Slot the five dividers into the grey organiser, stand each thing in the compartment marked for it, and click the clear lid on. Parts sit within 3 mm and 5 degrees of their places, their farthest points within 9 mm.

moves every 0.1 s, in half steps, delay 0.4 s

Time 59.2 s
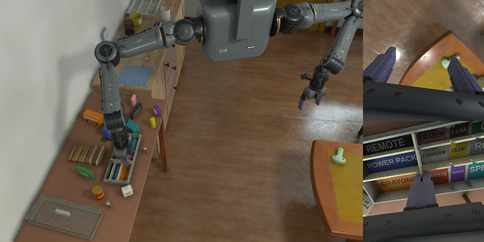C548 R427820469500600500512500599001e417708529 L663811549500600500595500532094e702700597

hold
hold
R501500502500500500500
hold
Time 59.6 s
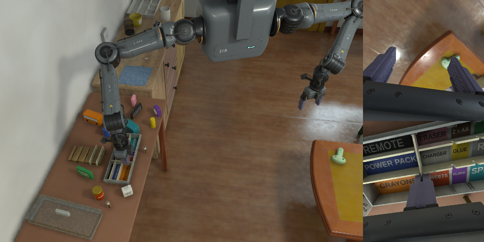C548 R427821469501600500513500599001e418709529 L663811549500600500595500532094e702700597

R500500500
hold
R500500500499500498512
hold
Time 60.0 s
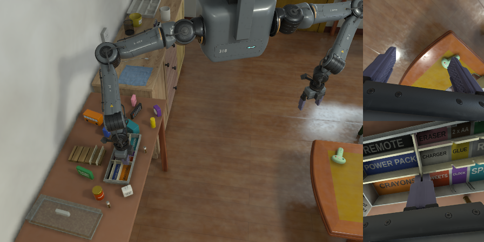C548 R427822470500600500513500599001e418709529 L663811549500600500595500532094e702700597

hold
hold
hold
R500496500
R500486500500498500500
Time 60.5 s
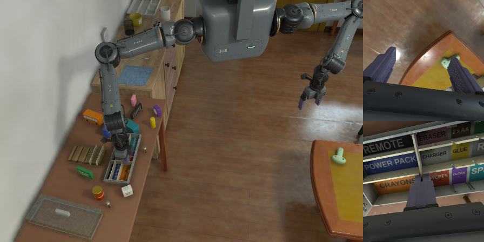C548 R427821470500600500513500599005e417709529 L663811549500600500595500532094e702700597

R499462498500496500500
R497442499500484500509
R497432502500460500500
R486434508502442499500
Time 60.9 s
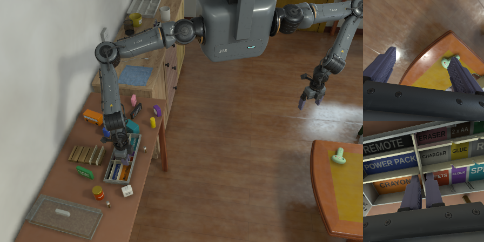C548 R427821470501600500513500599013e417709529 L663811549500600500595500532094e702700597

R461448516502438499500
R438468525500436500500
R428486531500436500500
R424498533500436500500
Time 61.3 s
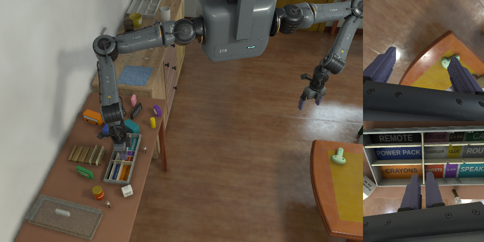C548 R426808470501600500491500600017e416703533 L663811549500600500595500532094e702700597

R422500532500434500500
R420500534498434501500
R420500534498436501500
R423504531500436500500
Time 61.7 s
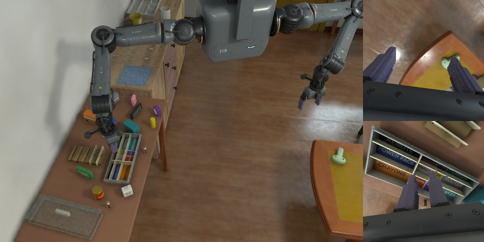C548 R413802476501600500445500584022e414696539 L663811549500600500595500532094e702700597

R430508527500438500500
R446514523498448501500
R470520513498470501500
R489520504500488500500
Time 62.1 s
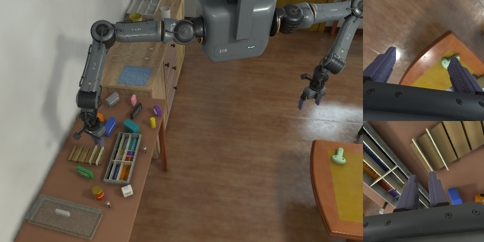C548 R395802483500600500412500547022e414691542 L663811549500600500595500532094e702700597

hold
hold
hold
hold
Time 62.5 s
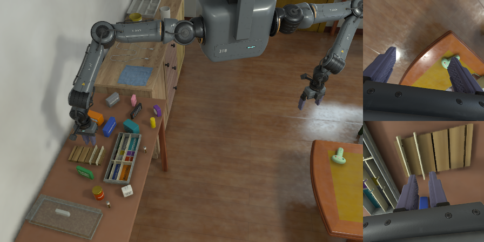C548 R385805487500600500402501517022e414691541 L663811549500600500595500532094e702700597

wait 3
R504510500
R506522499
R506542499501500502500
R503556498
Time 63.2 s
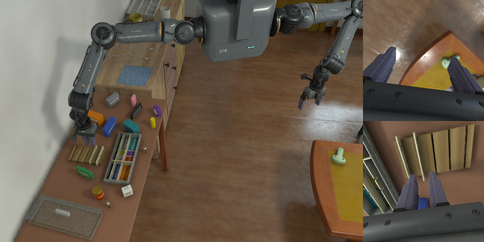C548 R385806487500600500401500517022e414692541 L663811549500600500595500532094e702700597

R503552501
R501538502500500500478
R498522501
R499512498
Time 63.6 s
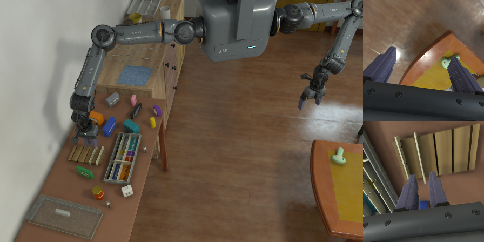C548 R386811487500600500401500517022e414695539 L663811549500600500595500532094e702700597

hold
R500502500
hold
hold
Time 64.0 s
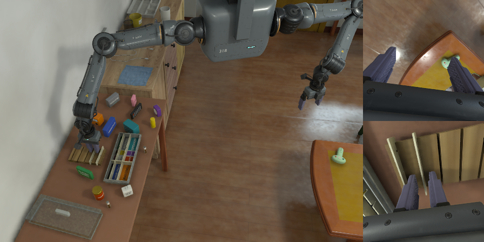C548 R386820487500600501401500517022e415701536 L663811549500600500595500532094e702700597

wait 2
R500496500
R500486500
R500464500
R502442499500502500500
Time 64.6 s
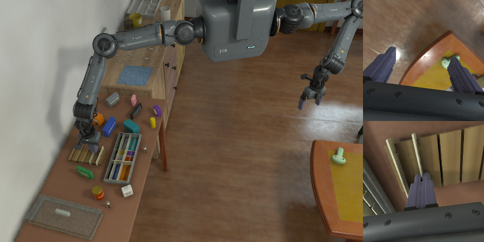C548 R386821487500600500401500517001e415702536 L663811549500600500595500532094e702700597

R512430500498512497500
R525432499498524492500e496460533
R541456499497540488500
R556482497494554485500
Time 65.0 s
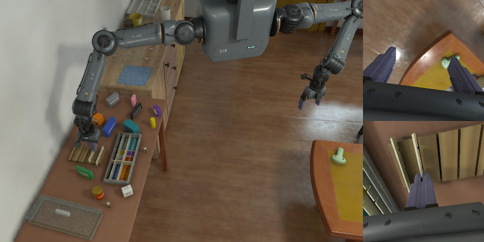C548 R386815487500600500401500517001e415699537 L663811549500600500595500532094e702700597

R562496498493560483500
R561498497491562485500
R561500494487564487500
R561500494486564488500
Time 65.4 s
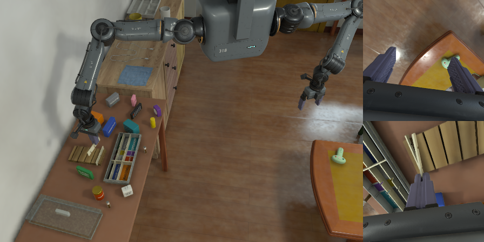C548 R393803487506600497409507540001e414690544 L663811549500600500595500532094e702700597

R560500495486562488500
R557498494485562490500
R554498493483562494500
R554500493481562495500e502500534
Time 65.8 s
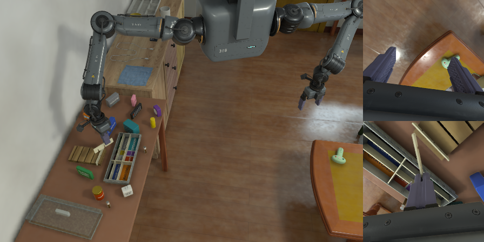C548 R407803486512598484438520576001e414685551 L663811549500600500595500532094e702700597

R554504493482560497500
R548510495485554498500
R533532497490532499500
R516550500
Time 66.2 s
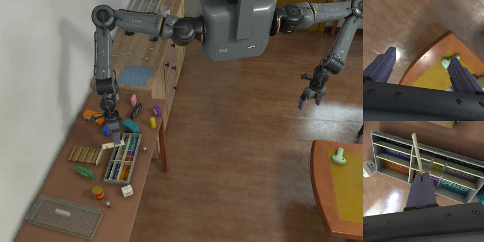C548 R419803484506594467481534592001e414682559 L663811549500600500595500532094e702700597

R505544501
R501528502501500502500
R498514501
hold
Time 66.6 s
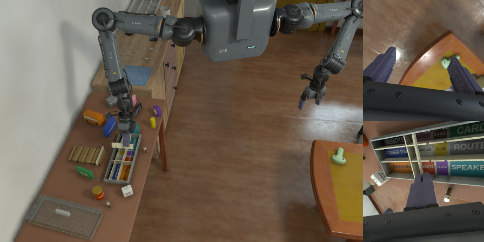C548 R428808483495591458511543590001e414685559 L663811549500600500595500532094e702700597

hold
hold
hold
hold
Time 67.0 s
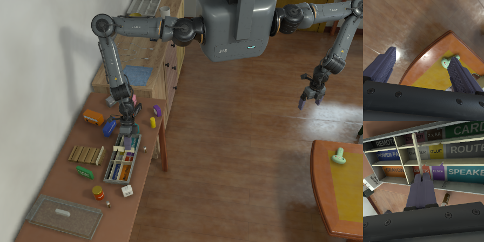C548 R429813483494591458511542590001e413689555 L663811549500600500595500532094e702700597

hold
R500504500501500497500
R500508500500500496500
R500512500
R500512500
R500512500
R500512500
R501516502
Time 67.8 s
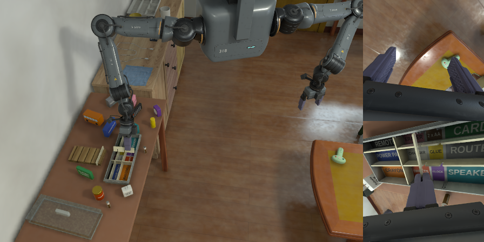C548 R429814483496591458512542590001e413689554 L663811549500600500595500532094e702700597

R501518502
R500518504
R501518506
R502518511502500496500
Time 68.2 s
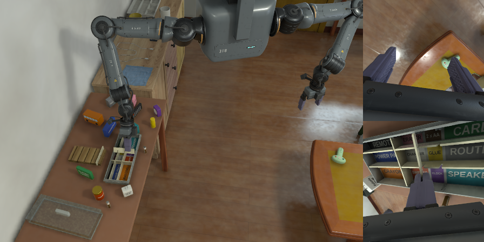C548 R429816483496590458512543590001e413690553 L663811549500600500595500532094e702700597

hold
R502520511511500496500
R501520509522500494500
R501520506531498493500
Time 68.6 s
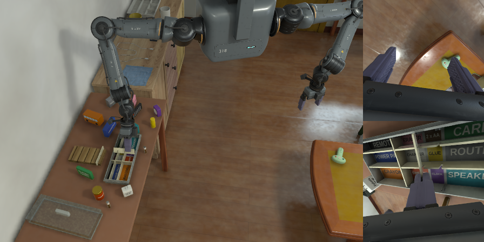C548 R429816483495590457511544589001e413691553 L663811549500600500595500532094e702700597

R500520504537498492500
R501520502540500493500
R500522500537500492500
R500522500533500492500
